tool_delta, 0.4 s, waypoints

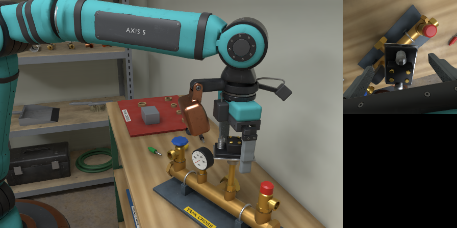R 130 310 540, 0 100 1, 18 1 -98, 110. Camera 494, 0 39 92, 100 0 0

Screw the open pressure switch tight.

R500500500500499386500
